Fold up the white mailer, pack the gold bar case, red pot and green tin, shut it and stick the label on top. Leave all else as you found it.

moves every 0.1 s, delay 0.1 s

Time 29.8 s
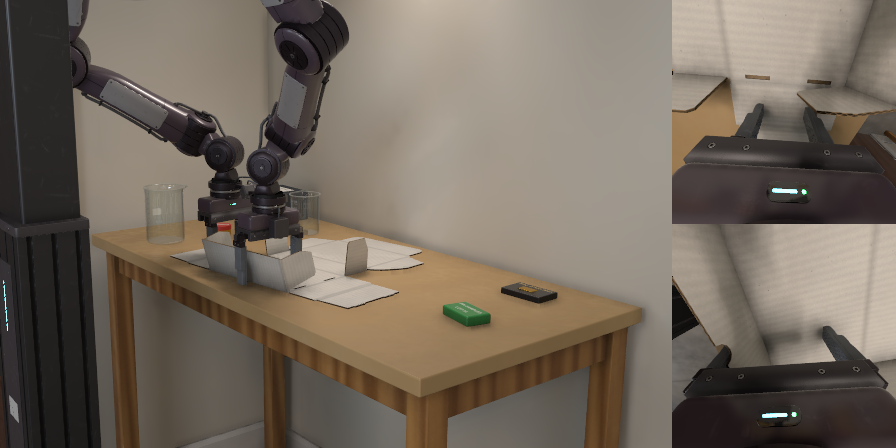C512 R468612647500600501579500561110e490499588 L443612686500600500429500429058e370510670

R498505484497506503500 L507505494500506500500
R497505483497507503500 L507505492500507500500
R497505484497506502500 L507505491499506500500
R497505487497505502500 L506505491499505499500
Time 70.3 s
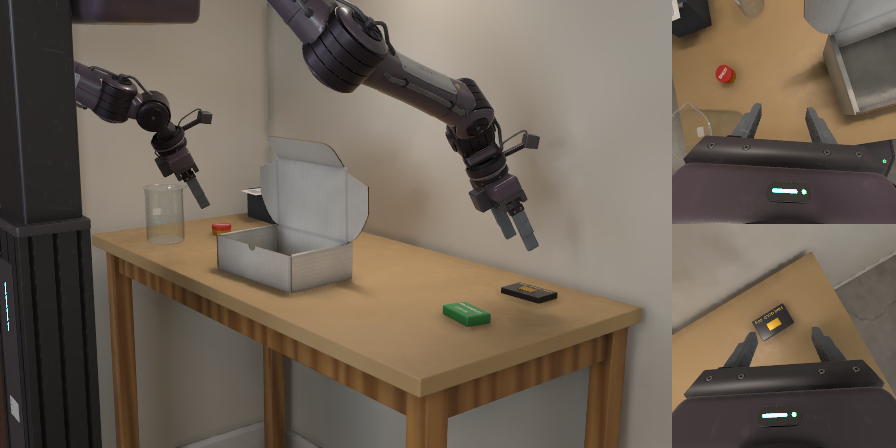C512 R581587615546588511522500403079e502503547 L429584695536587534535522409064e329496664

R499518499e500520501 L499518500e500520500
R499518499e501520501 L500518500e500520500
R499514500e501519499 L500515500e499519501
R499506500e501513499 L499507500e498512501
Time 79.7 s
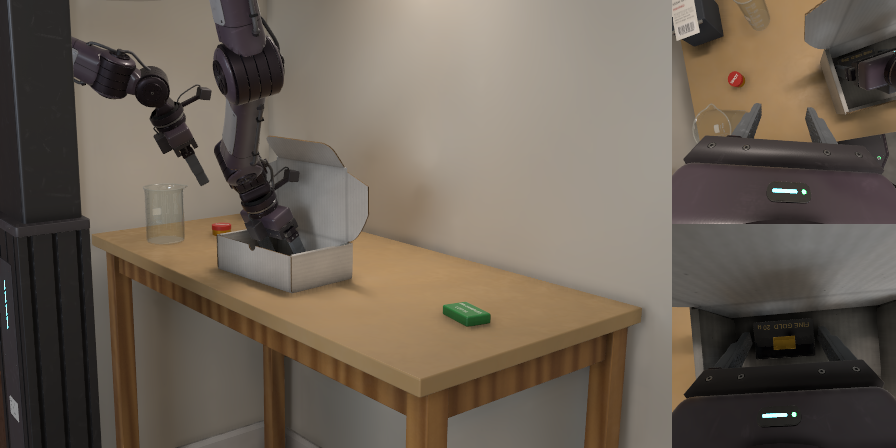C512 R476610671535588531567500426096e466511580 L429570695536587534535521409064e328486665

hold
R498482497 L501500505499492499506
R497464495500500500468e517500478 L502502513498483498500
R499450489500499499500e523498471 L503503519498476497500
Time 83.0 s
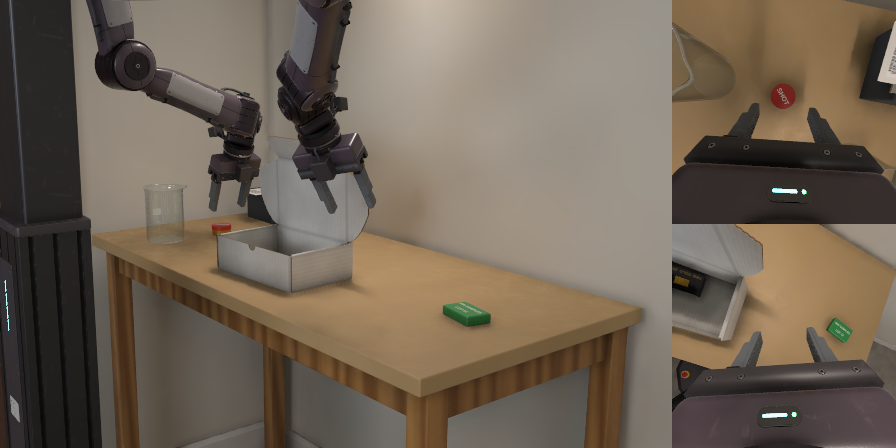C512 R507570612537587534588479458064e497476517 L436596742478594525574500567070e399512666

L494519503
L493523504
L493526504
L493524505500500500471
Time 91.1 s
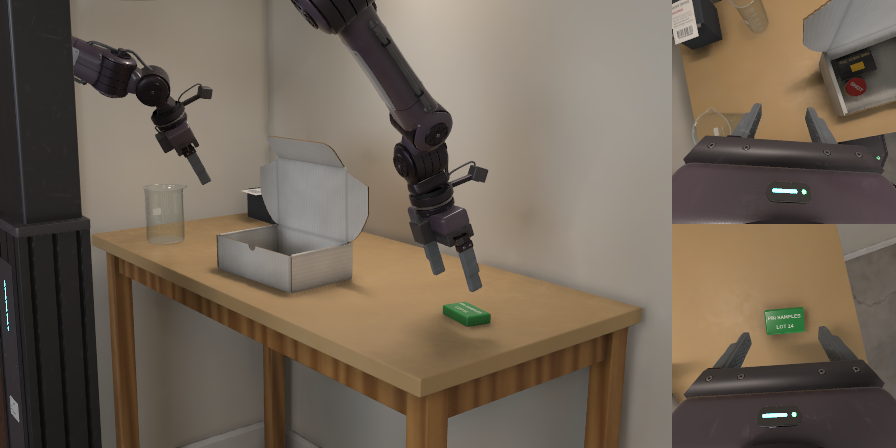C512 R549596588531594514542500409098e498484524 L430570696538586533534521408063e328486663

hold
hold
hold
R499498499 L498500500
L498501500
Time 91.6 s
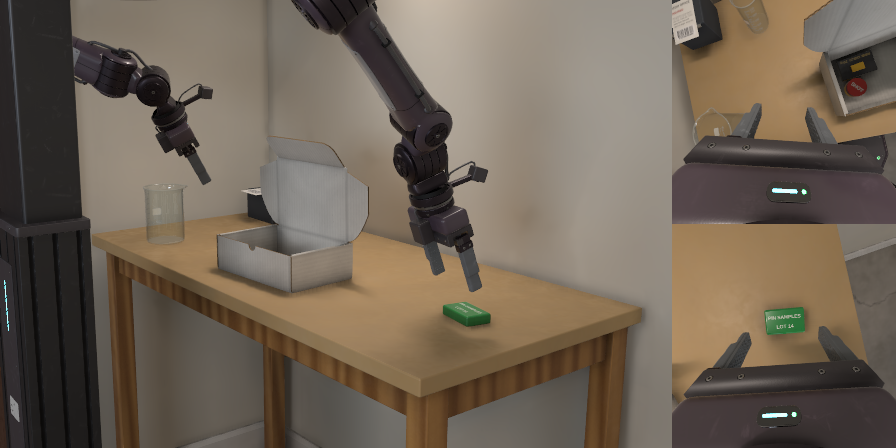C512 R549596588531594514542500409098e498484524 L430570696537587533534521408063e328486664

hold
hold
hold
R501505500
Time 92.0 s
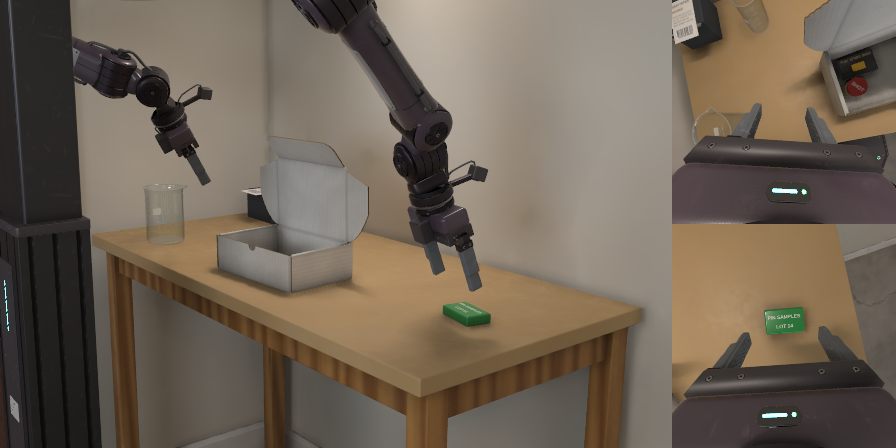C512 R549596588531594514542500409098e498484524 L430570696537587533534521408063e328486663

R503512501
R505519502
R507523502
R508525503
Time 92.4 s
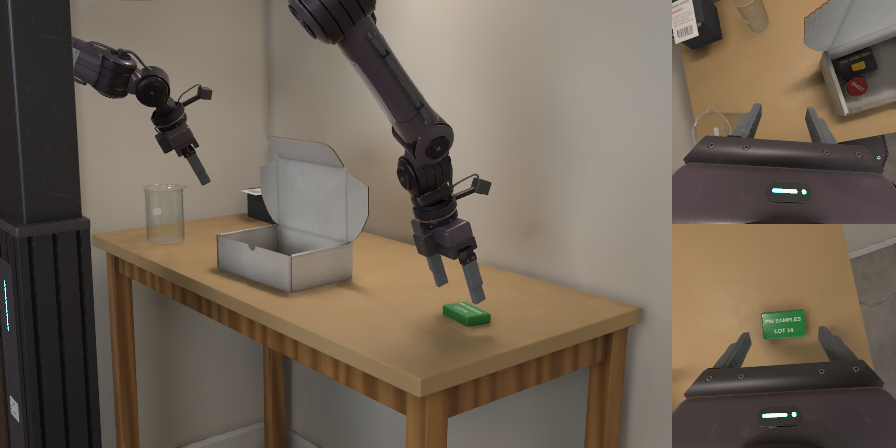C512 R551602588531594514542499409098e497487528 L430570696537587533534521408063e328486663

R507524503500500500471
R504515503
R501505501
R500500500
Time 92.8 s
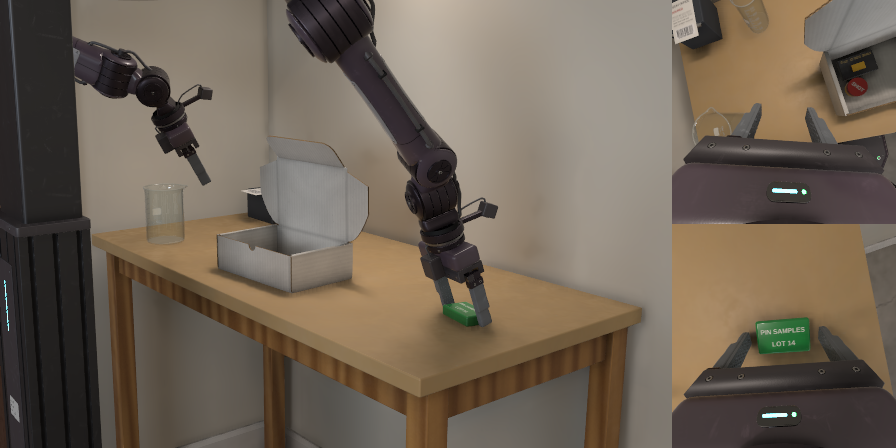C512 R554611590531594514542500409098e497493536 L430571696537587533534521408063e328486663

hold
hold
hold
R500499500500500500492
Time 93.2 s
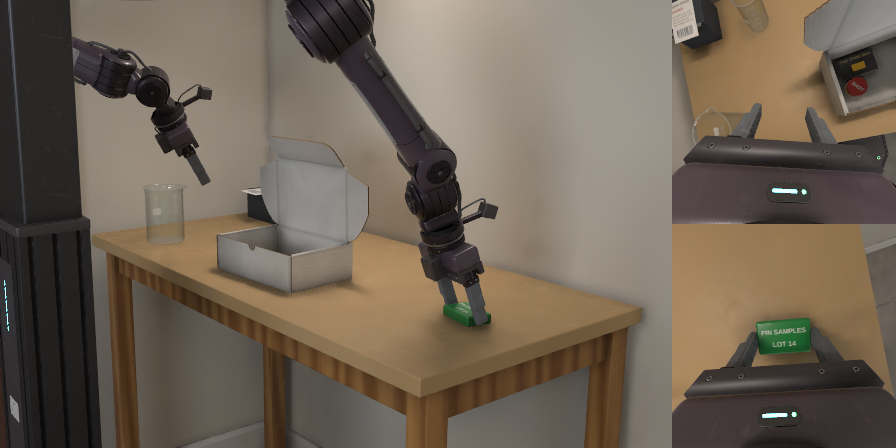C512 R554611590531594514542500409074e497493537 L430570696537587533534521408063e328486663

hold
hold
hold
R498484500
R495468502
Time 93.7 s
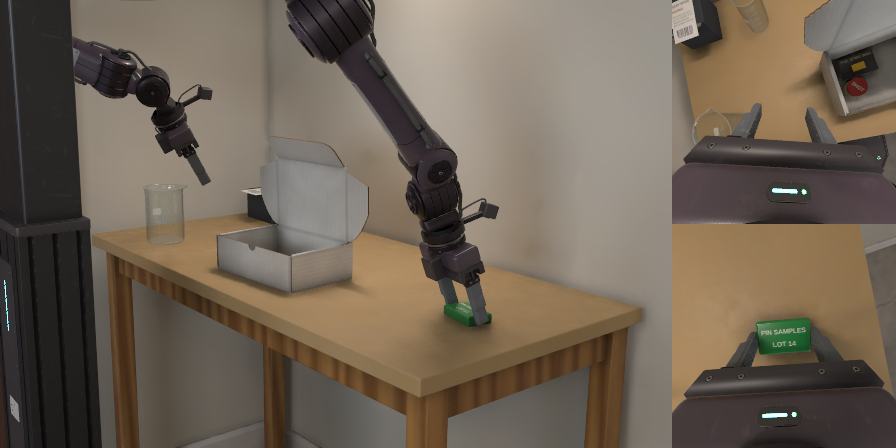C512 R554611590531594514542500409074e497493537 L430570696537587533534521408063e328486663

R482463512501498500500e504482477
R467467523500496500500
R457473532500495500500
R452480536500495500500
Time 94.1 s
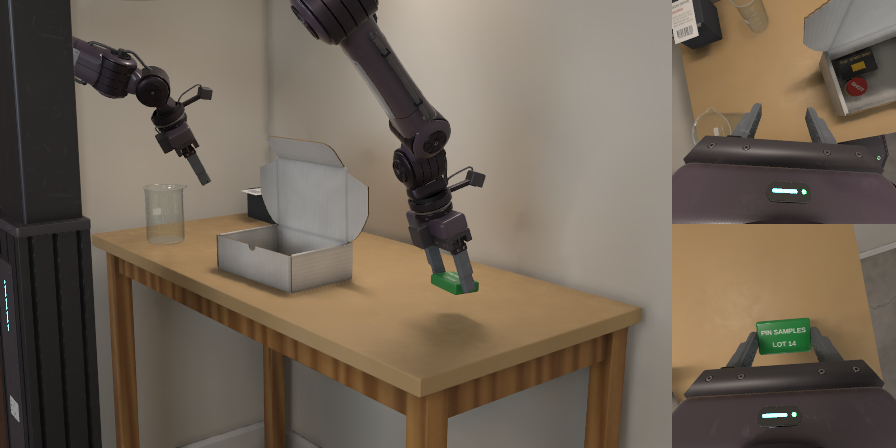C512 R547597595531594515545500411074e498487528 L430570696537587533534521408063e328486663

R450484537500495500500
R450485537500495500500
R450486537500495500500e496511511
R450488538500495500500e496513515
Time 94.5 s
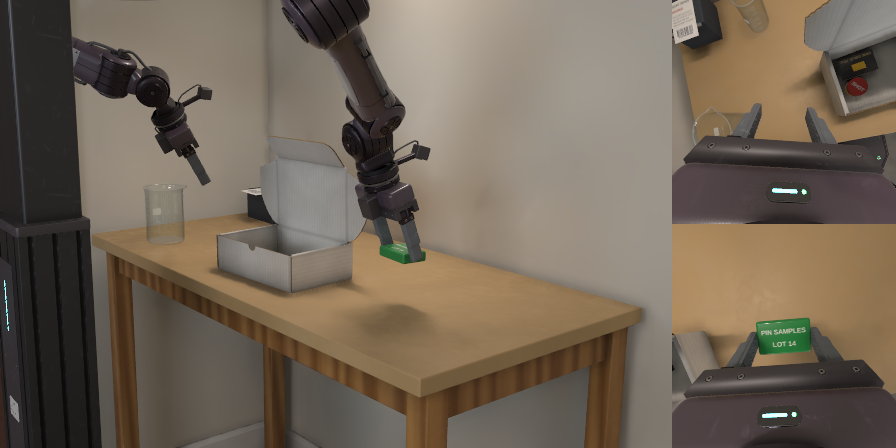C512 R526589611529594517552500414074e495489528 L430571696537587533534521408063e328486664

R450492538501494500500e494516519
R449495538500494500500e493518522
R450497538500494500500e492518527
R450498538500494500500e492517530
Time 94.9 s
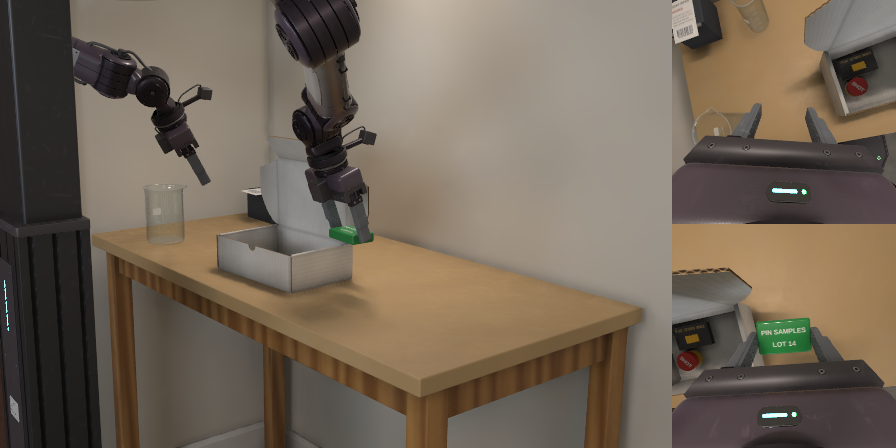C512 R501585630528594520559500420074e492498539 L430571696537587533534521408063e328486663

R451502536501495500500e492516533
R454505533501495500500e492514534
R463506527500496500500e493511530
R474505519500497500500
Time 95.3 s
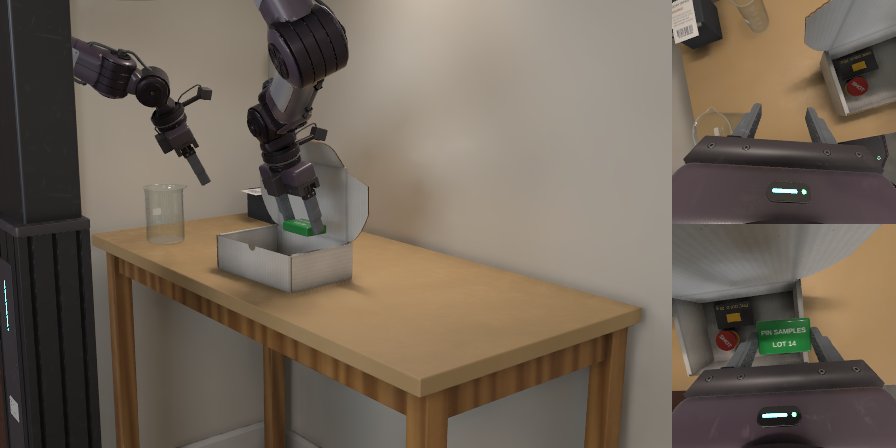C512 R483586644526594522565500424074e489503550 L430571696537587533534520408063e328486664

R486504509
hold
hold
R500499498
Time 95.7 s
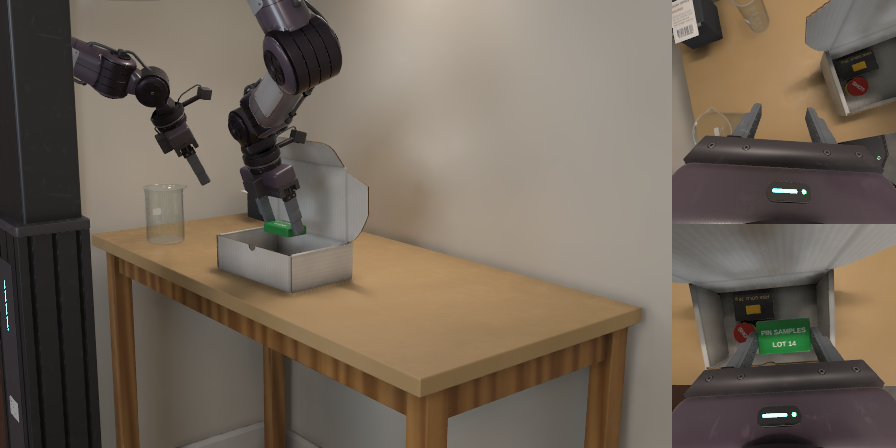C512 R476588650526594523567500426074e488505556 L430571696538587533534520408063e328486663

hold
hold
hold
R500500498
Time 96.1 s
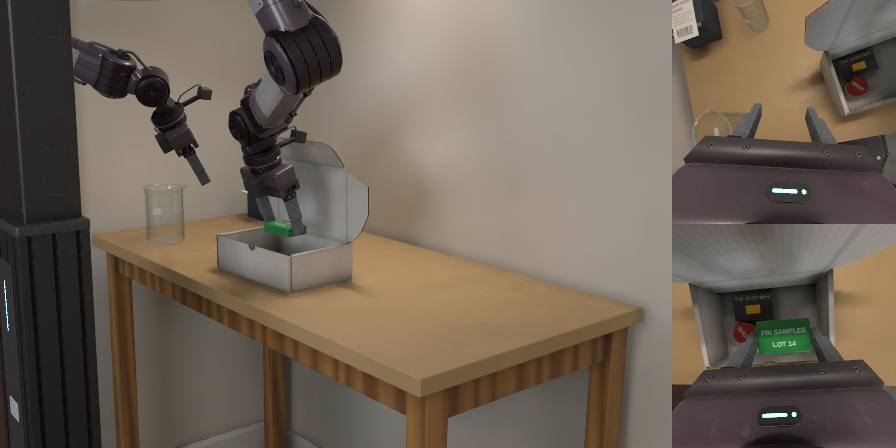C512 R476588649525594523567500426074e488505556 L430571696537587533534520408063e328486663

hold
hold
R500499499
hold
R500504499
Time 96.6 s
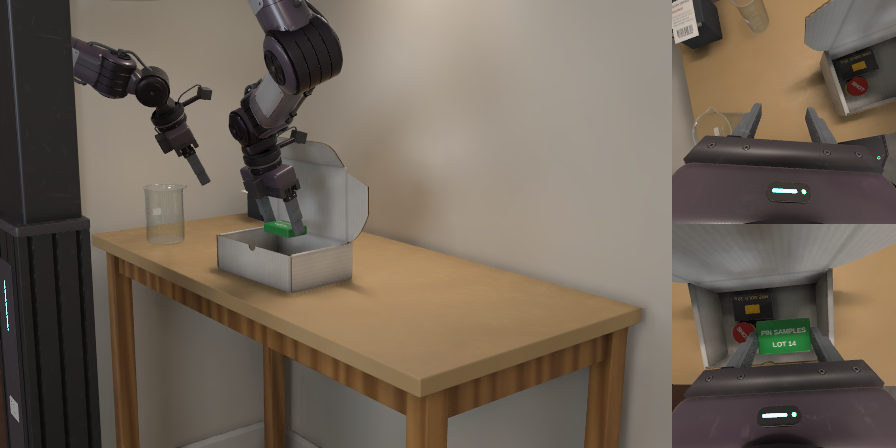C512 R476588649525594523567500426074e488505556 L430571696537587533534520408063e328486663

R500513498
R500522497
R501530497
R501535498
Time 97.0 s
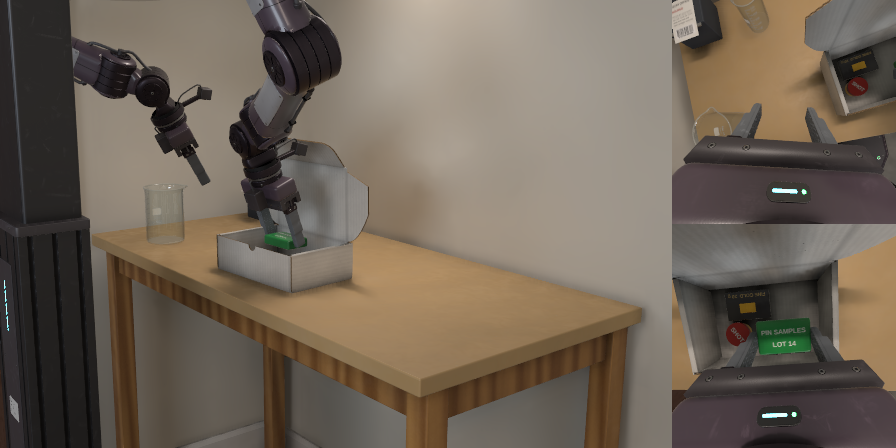C512 R476596648526594523567500426074e487505558 L430571696537587533534520408063e328486663

R501536499
R500529499
R500515499
R500505498500500500511
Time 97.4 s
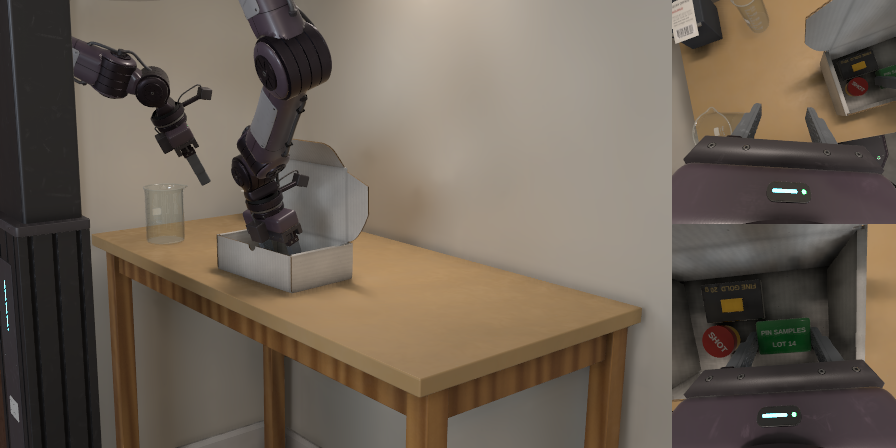C512 R477610649526594523567500426074e484507563 L430571696537587533534520408063e328486663

R499501499
hold
hold
hold
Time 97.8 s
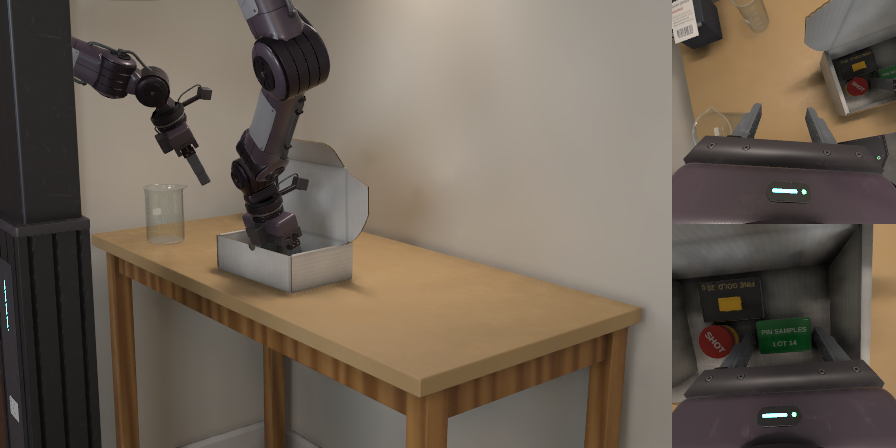C512 R477610649526594523567500426085e483508564 L430571696537587533534520408063e328486663

hold
R499484497e509496493 L503497499499504500472
R497466495500499500500e514493484 L508495499498509499500
R498451494501498500500e515490476 L512493499497513497500
R501444492502494500460 L514492499495517497500
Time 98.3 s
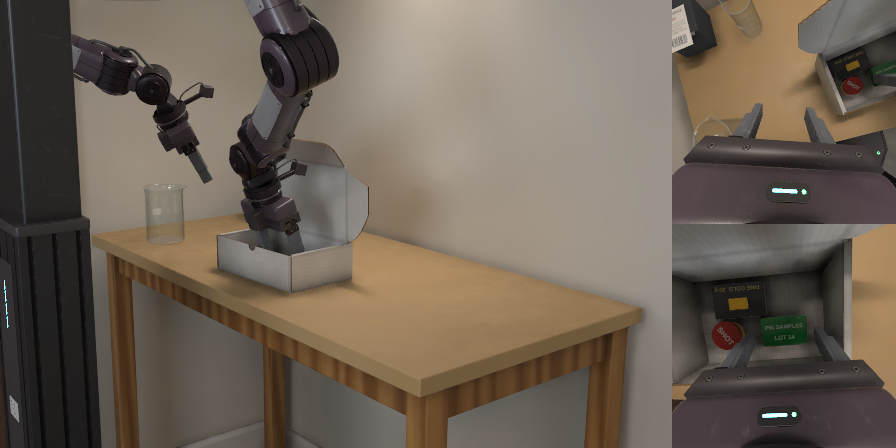C512 R476601647525594523568500426085e486506561 L432569696541587528526518405054e328485665

R514450488504485499460 L515491499494519497500
R526461484506475498460 L516491500494520497500
R533469483507470497500 L517491499494520497500
R534473483507469498460 L518490499494521497500
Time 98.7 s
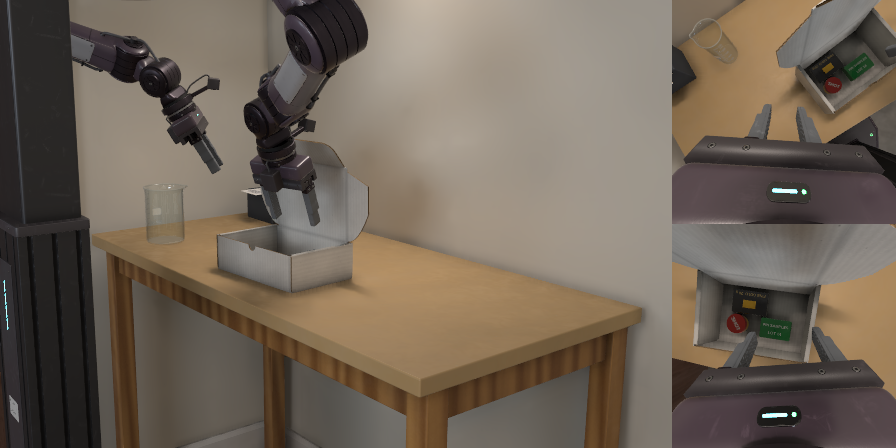C512 R485579641517591538588503453065e499493542 L440565696551586504495508400035e332485678

R533474483507469498471 L517490499494521496500
R532474483507469498500 L516491501494521497500
R532474483507469498500 L515495502495521498500
R532475485507469498500e514466486 L516498505497521498500
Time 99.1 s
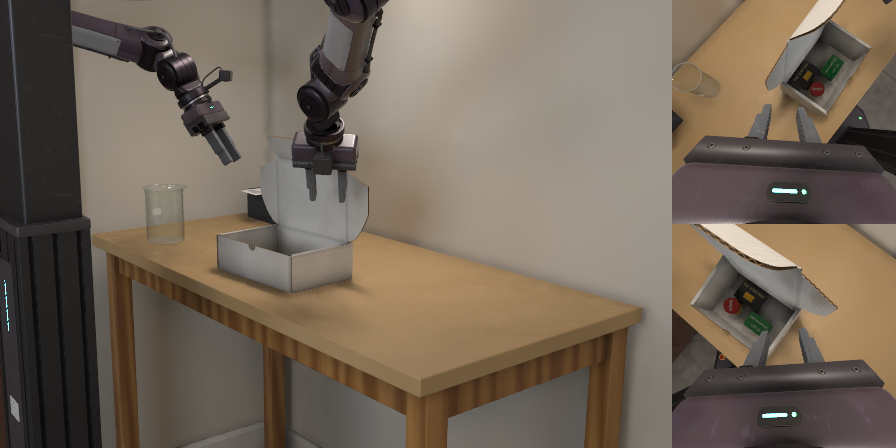C512 R498569635501586550600503493036e506480532 L447562697553583483468502405035e338486688

R531481491506468499500 L516501509498521499500
R528488498505468500500 L516504511499521500500
R525497508503469500500 L514505512500519500500
R521503516501471500500 L512504510500516500500
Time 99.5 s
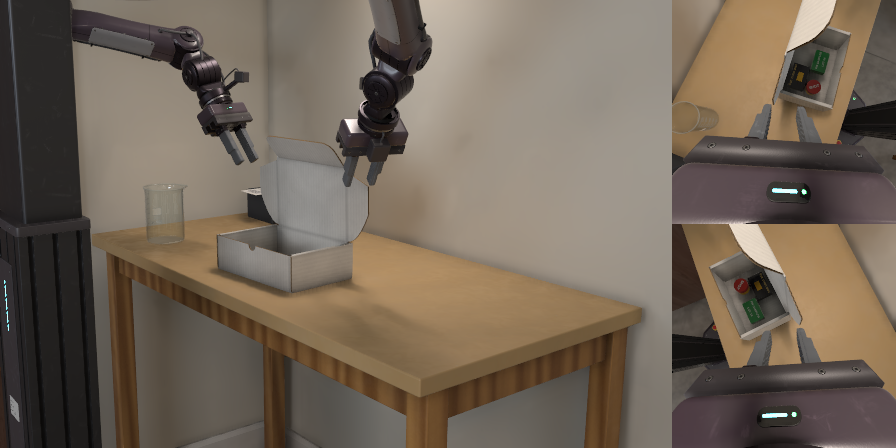C512 R511563632477582552592500540036e512470530 L454564701546582466440500420035e353489699

R514505516500477500500 L509503507500513500500
R509504512500483500500 L506502505500510500500
R504502505500491500500 L502500502500505500500
hold
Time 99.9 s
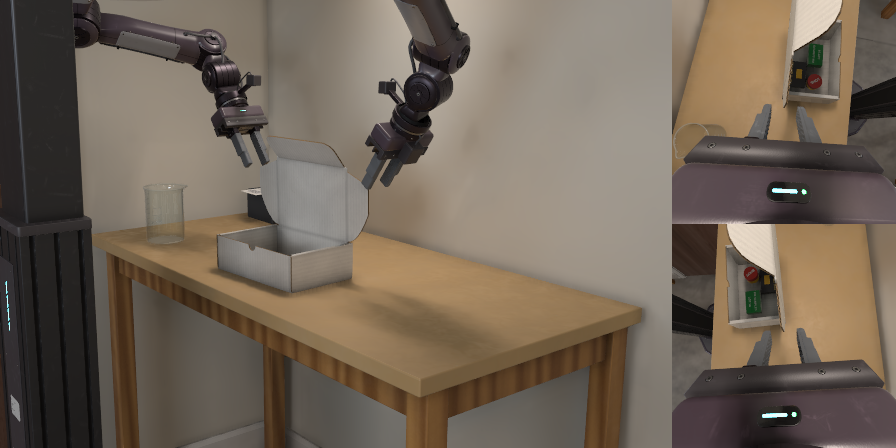C512 R518565639462582543575500567036e518472547 L458565705539582458426500432035e365490705

R499499498
hold
hold
hold
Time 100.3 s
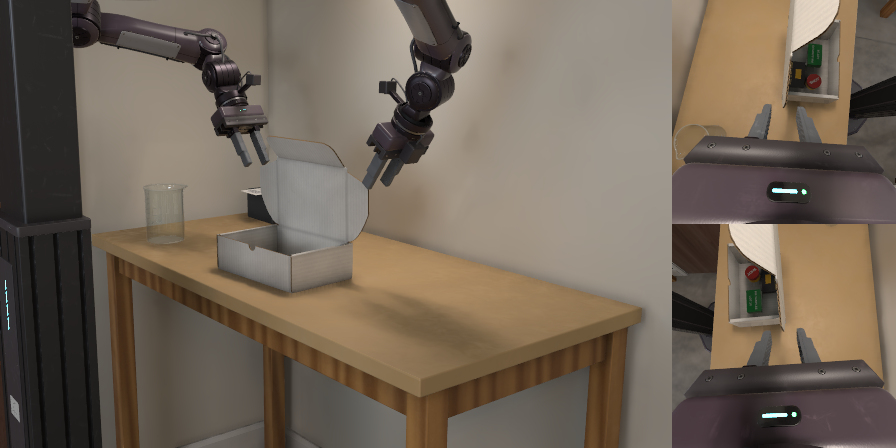C512 R518565639462582543574500567036e518472548 L458565704539582458426500432035e365490705

R499500501 L501499500
R499500501
hold
hold
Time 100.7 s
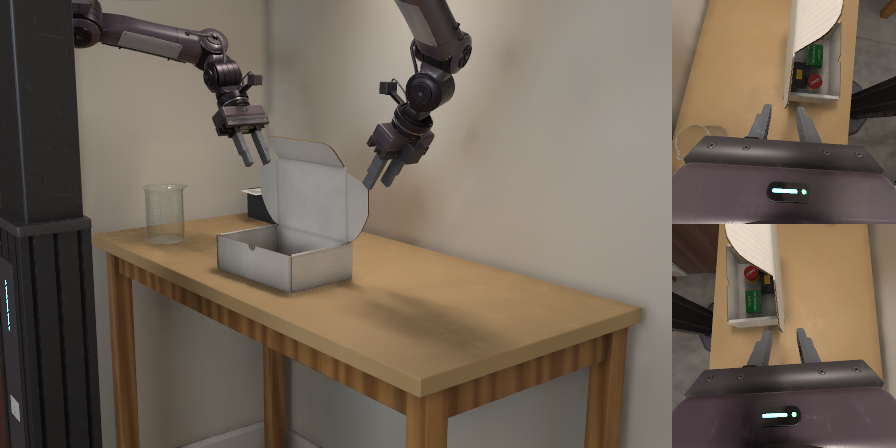C512 R518565639462582543574500567036e518472549 L459565705539582458426500432035e366491705

hold
hold
R495508503500499500492 L503509494500500500492
R490517508500499500486 L507518489500500500486
R488520510 L509520488
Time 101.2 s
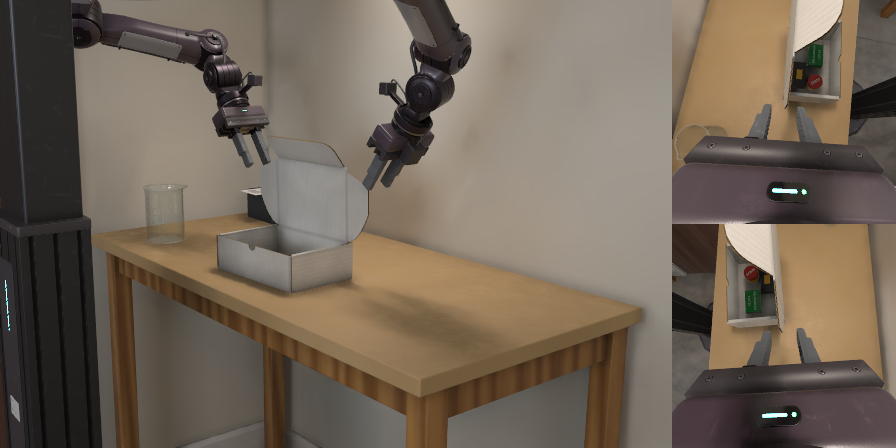C512 R517567640461582542574500568036e518474551 L459568703538582457426499432035e367492704

R490517508 L508517490
R493513506 L506513492
R495508503500500499478 L503508495501500500478
R497503501 L501503497
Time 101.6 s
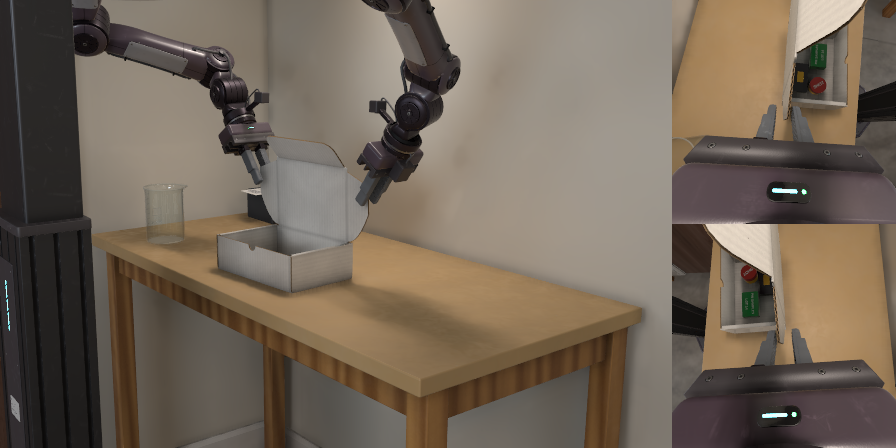C512 R513574644461582542574500568022e516477555 L463574700538582457426499432021e370495702

hold
hold
R499500500500501500500
R498500499500504500500 L499500498500496500500
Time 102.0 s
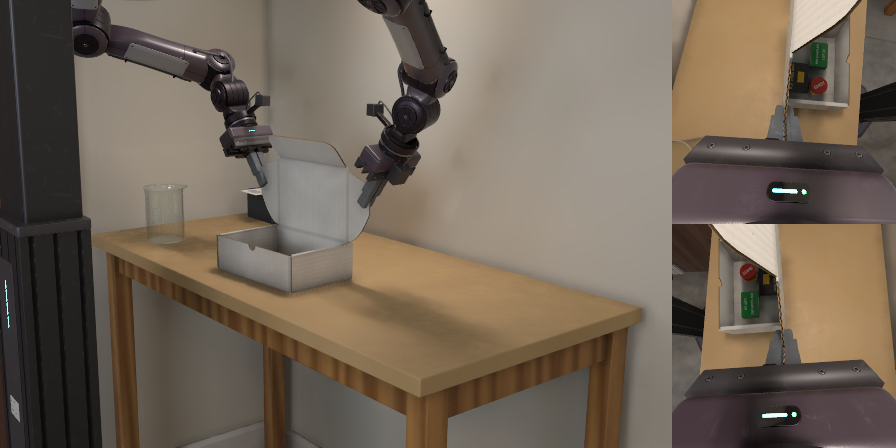C512 R513575644462582542574500568002e516478556 L463575699538582458426500432002e371495702

R497500498501509500500 L498500497500491500500
R493500496501517500500 L496500493500483499500
R490500495501524500500e490504469 L494500490500476499500
R487500494501530500500e487505468 L493500487500470500500
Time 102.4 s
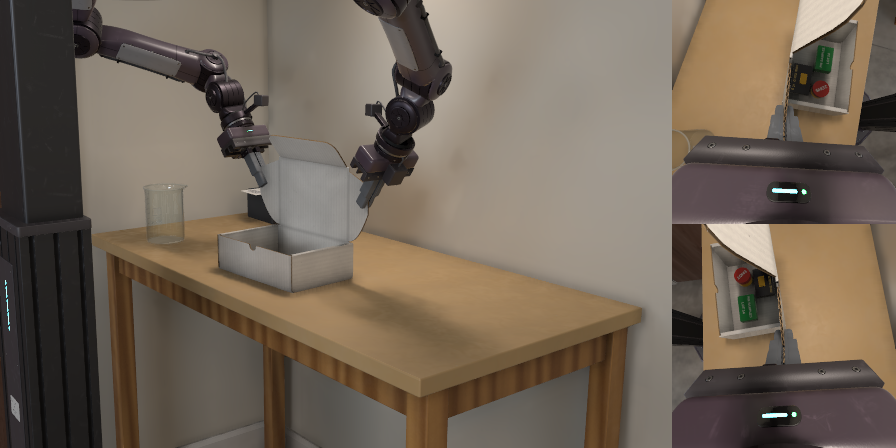C512 R512575643470582549585499552002e513479545 L462575698546582466440501420002e360496697

R486500495500534501500 L494500486499467500500
R486500497500535501500 L497500485499465500500
R486500499501535500500 L499500486499465500500
R485501501501534500500 L500500485500466499500
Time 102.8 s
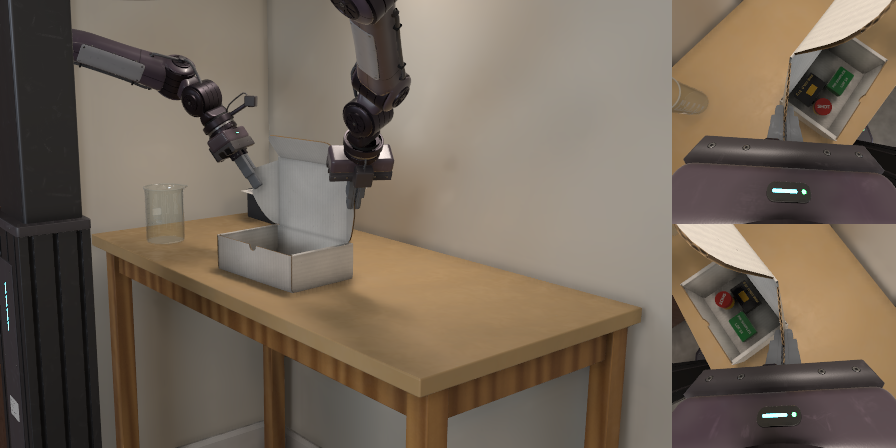C512 R507575641494582557599499511002e508481536 L460575693556582489480501402002e349497685

R485501503502534499500 L501501485501466498500
R485501504504534498500e480523504 L502501484501466496500
R484502504505533498500e480526512 L501502484501467495500
R485503503507529497500 L500503484502471493500
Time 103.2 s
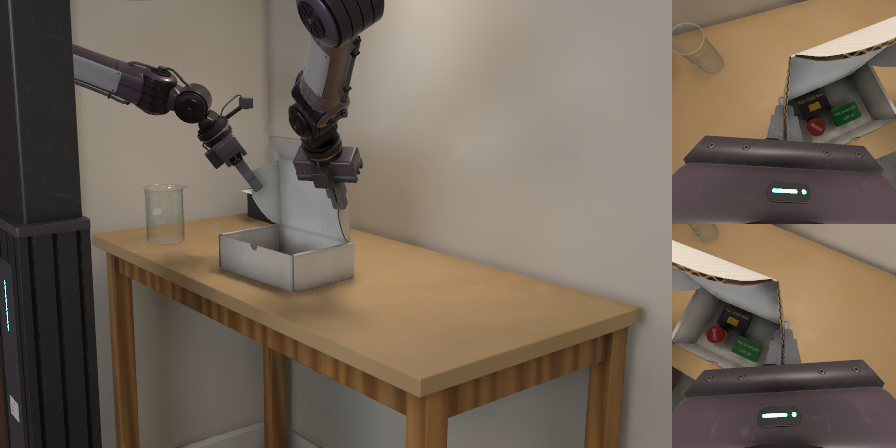C512 R501575642526580554591498459002e499489533 L460575688556580521532502405002e345501665

R485505501509525495500 L499505485504475490500
R485508498512520492500 L497507486507480487500
R485510496515514489500 L495510487510485484500
R487513494516508486500 L492512489512492483500
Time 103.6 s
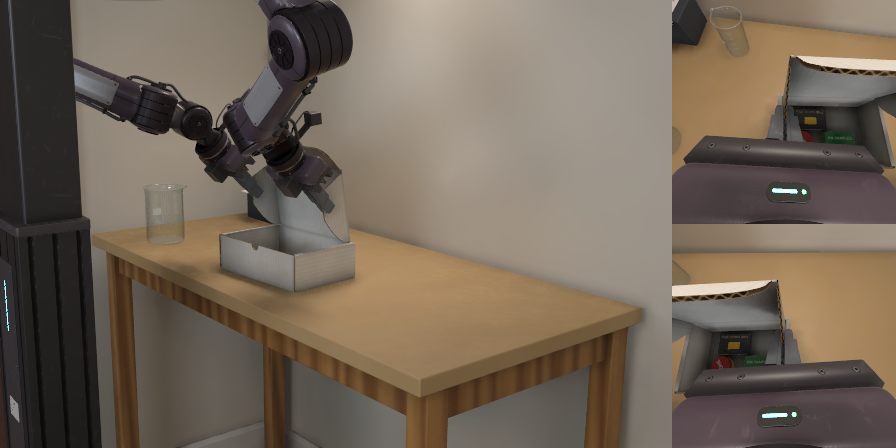C512 R496578643552570549569500427002e489501542 L460578682554570548566501425002e350505648

R489514492516503484500 L491513490514497483500
R491514492514500484500 L491513492514500485500
R493513493512499485500 L493512494513502487500
R495509495509499488500 L495509496510502490500
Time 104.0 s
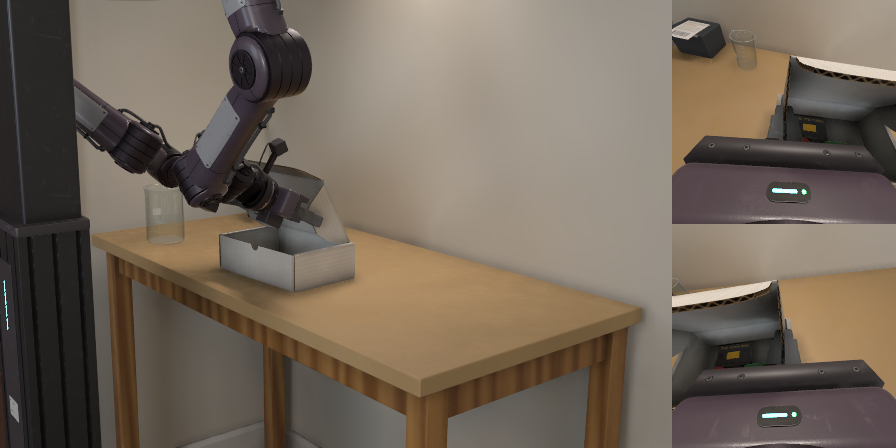C512 R491583640568543559564503423002e475509549 L456583678564543563571498429002e355506641

R497505497505500493500e478506508 L497505497506500494500
R498503499502500497500
R498501499
hold
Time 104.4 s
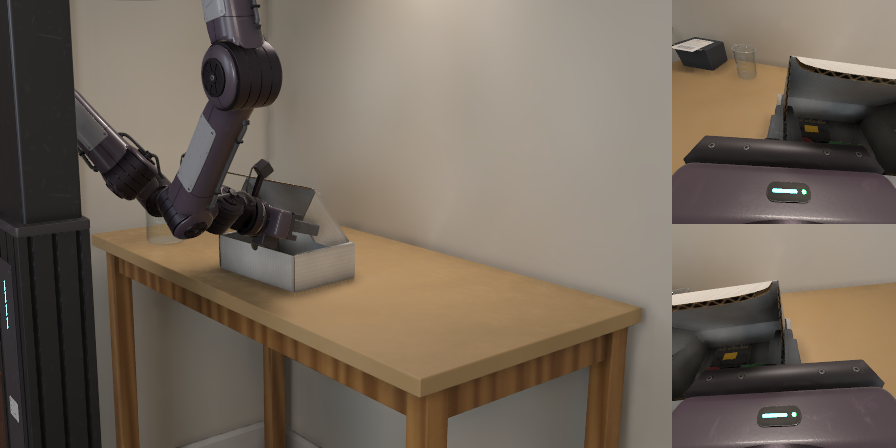C512 R490586639572529563565502424002e466512553 L455586677569529566570498428002e360507639

L500499499
L500499499500500500518
hold
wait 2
L499500499
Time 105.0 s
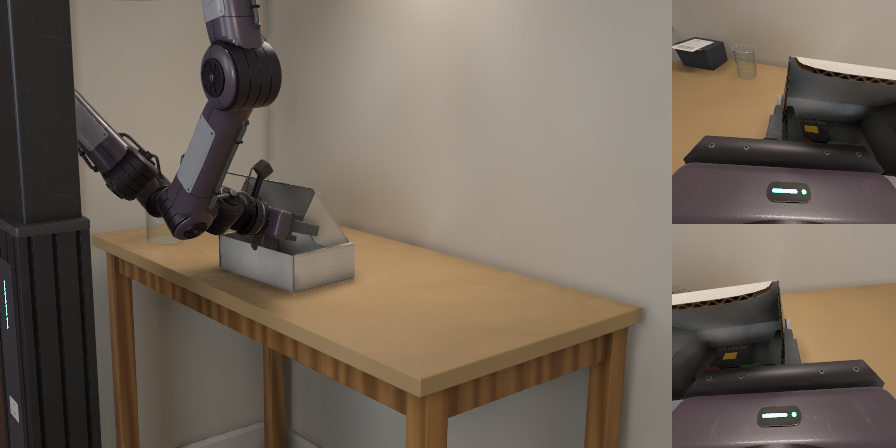C512 R490586639572529563565502424002e466512553 L455586677569529566570498428012e360507639

hold
L498500500
L494497496
L487495489
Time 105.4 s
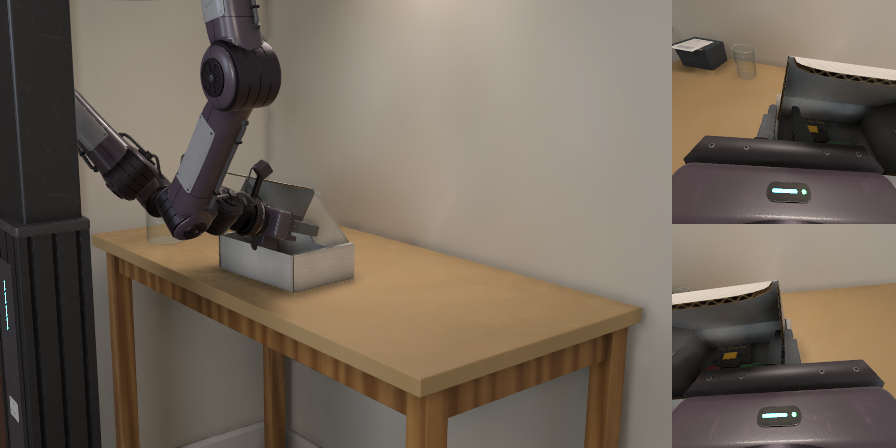C512 R490586638572529563565502424002e466512554 L455586676569529566570498428020e360507639

L479492481
L472488477
L468482490496501504500e464482509
L469476508491501511500e451477532
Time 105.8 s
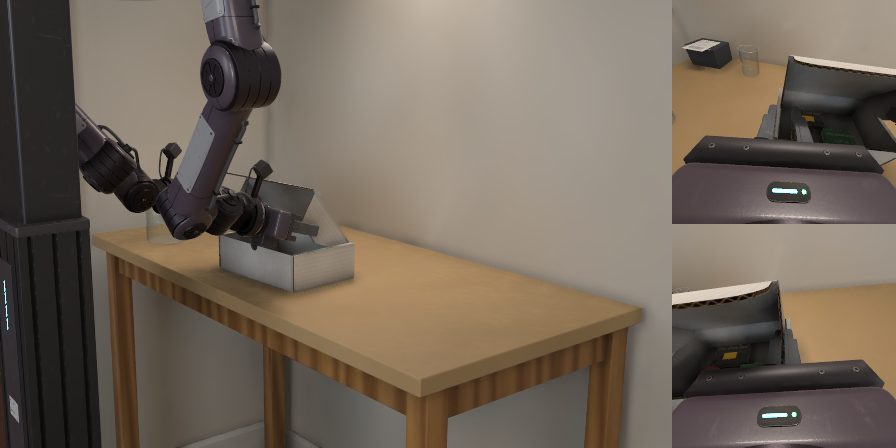C512 R490586638572529563565502424002e466512554 L445582668569531566570498428020e353503636

L474469520487501516500e451472542
L485461522484501518500
L498455520483501519500
L509452517483500518500e489489513
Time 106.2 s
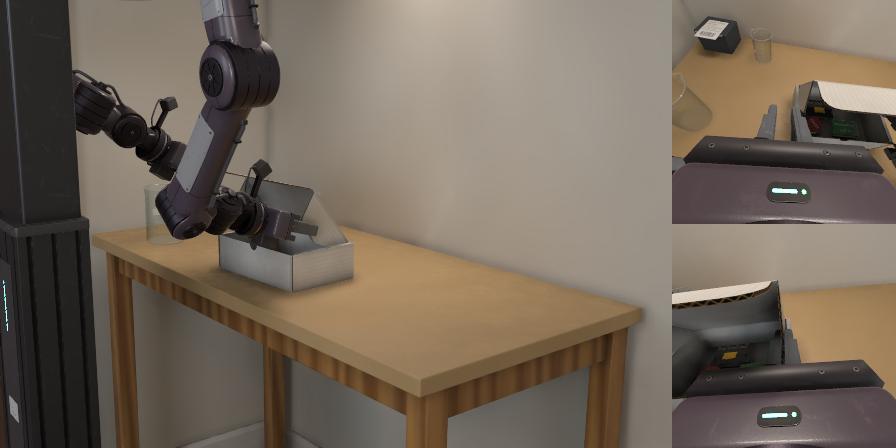C512 R490586639572529563565502424002e466512554 L436567677558560555569500427020e333492651

L519458508485500516500e509509494
L533475491488500513500e536533475
L544491478491500510530e559545466
L549499471493500507500
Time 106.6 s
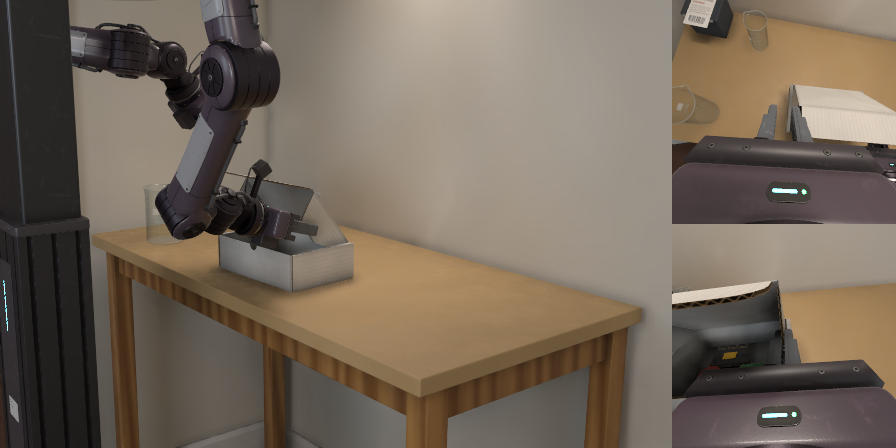C512 R490586639572529563565502424002e466512553 L447553677543581540568500427020e337495650

L543505471495500505500
L529514476497500504500
L514521483498500503500
L502523490498500502500
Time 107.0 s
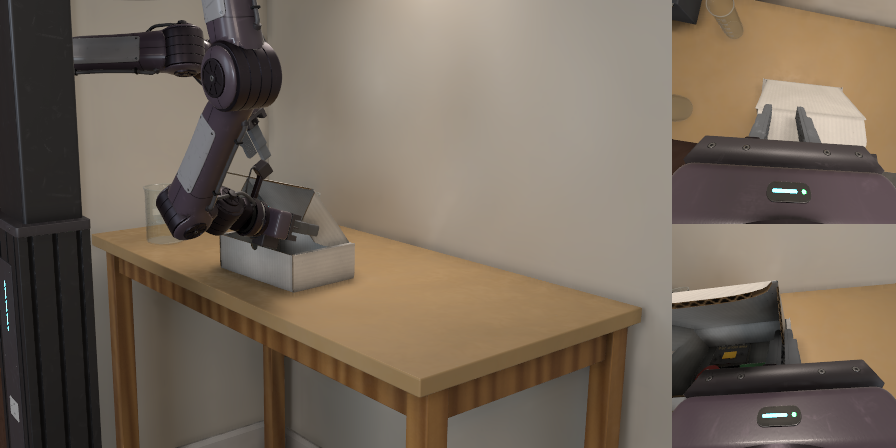C512 R490586639572529563565501424002e466512554 L463559665536587534568501427049e363508637

R499500500501500500518 L496520495
L496511498
hold
hold
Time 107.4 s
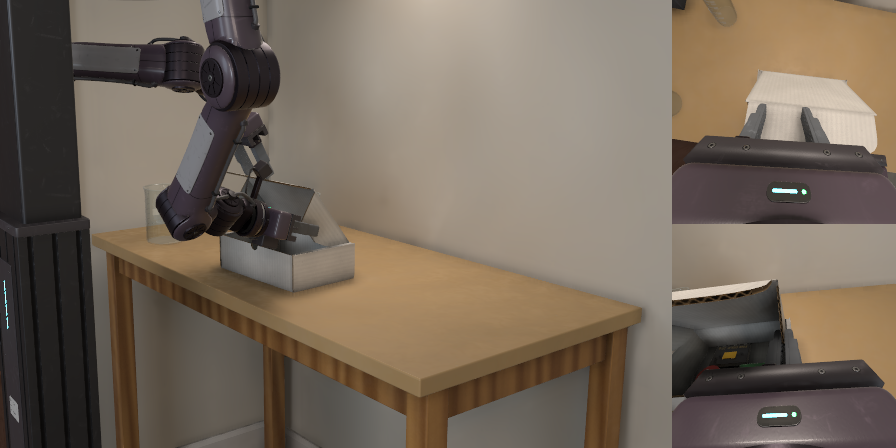C512 R490586638572529563565502424011e466512554 L463564664535587533568500427050e362508637

hold
hold
R496498497
R490495492e494499490
R482492484e488499481
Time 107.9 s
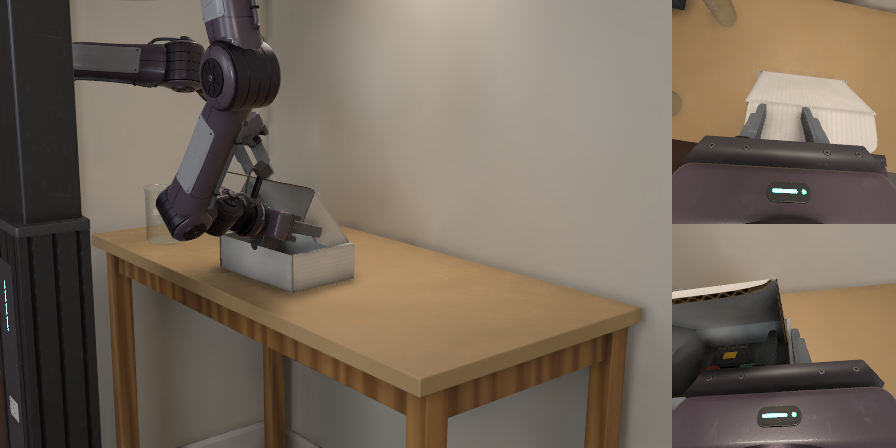C512 R490586638572529563565502424020e466512553 L463564664535587533568500427050e362508637

R476490476e482497473
R482489471497500502500e491492464 L498501499
R505488470492499508500 L496504497
R527489470488498513500 L494507494
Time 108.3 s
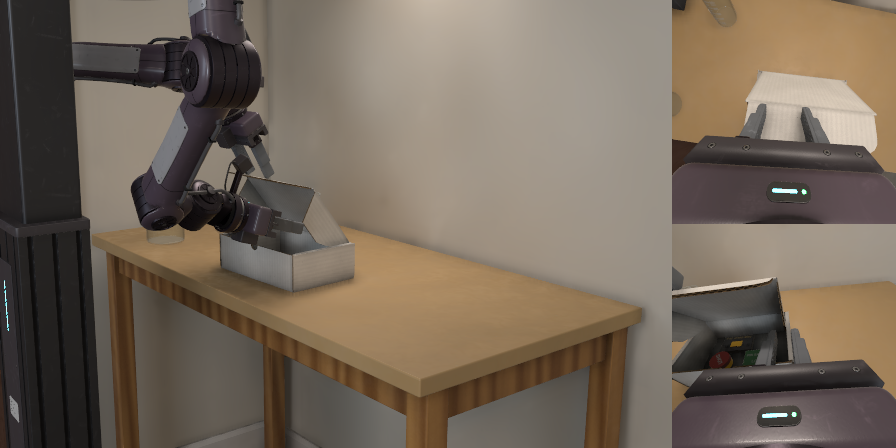C512 R481582629571531563565502424020e461510542 L463564664535587533568500427050e362508637

R538490472484497516500 L492513492
R541490477482497519500 L489519489
R537492492483498518500 L488520490
R530497508485499515500 L490519492
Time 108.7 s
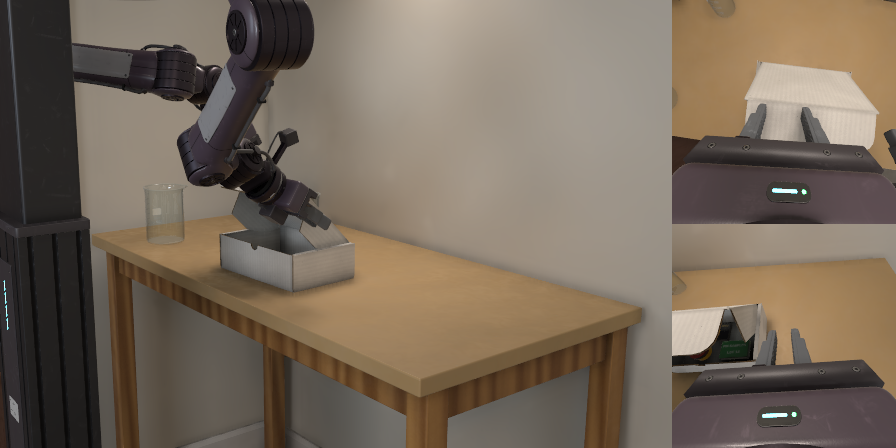C512 R496578617558560554568501426020e481495523 L459569661535587534568501427050e358506637

R526500516487500514540 L491518494
R525500519488500513540 L492518495
R524501520488499512540 L493518495
R523502521488499512540e509510524 L494518496
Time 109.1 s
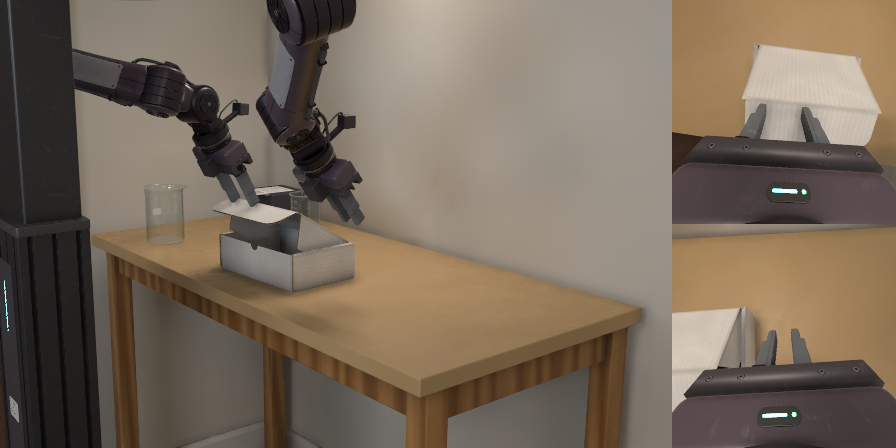C512 R511577623541583538568500426023e493489525 L455578657535587533568500427050e355505636

R524502525488500512540e501522535 L494520496
R527504533488500513540e493533552 L494524497
R523506540488499514540 L495525497
R511508548488499513540 L497521499
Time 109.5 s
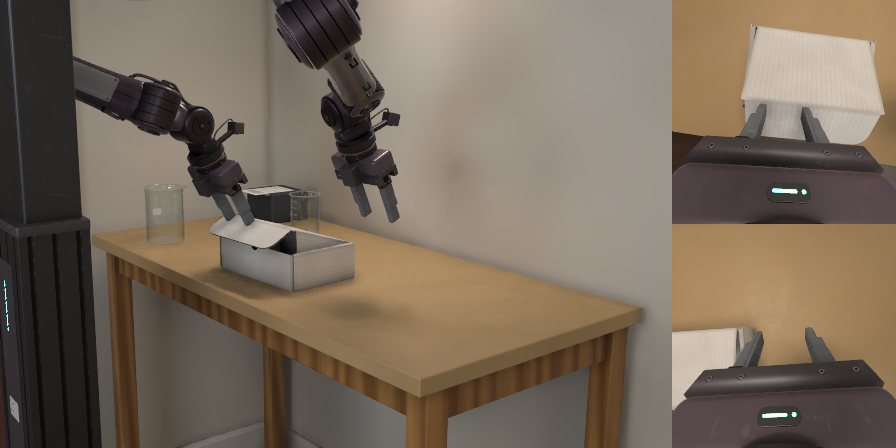C512 R522579634528593525567500426060e493497539 L454587655535587533568500427050e355505636

R495510551489499511540 L498511500499500500500
R475512548493499507540 L499493501498500502500
R462513542496500504529 L496479498497500504500
R458513536497500503500 L489472489494500506500
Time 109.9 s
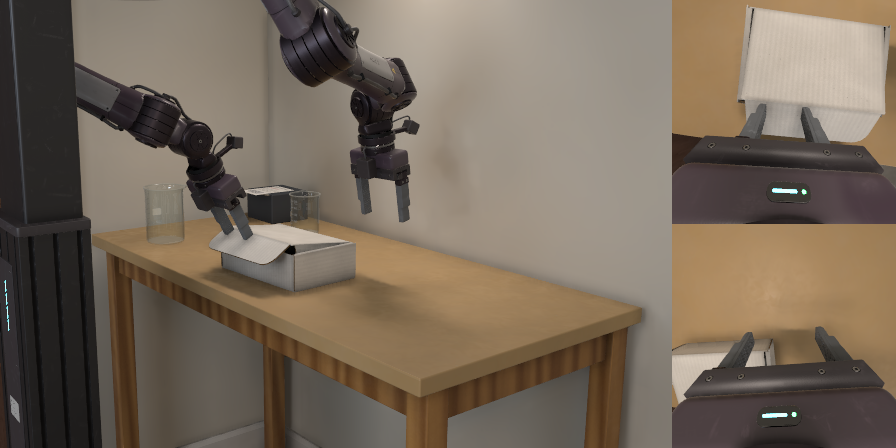C512 R521584655512599511568500427096e491503571 L453591655534588532568500427050e356505636

R460512532498500502500 L479477480491500509500
R469509526499500501500 L472493474489500512500
R479506518 L471508472489500512500
R490503508 L480517480491500510500
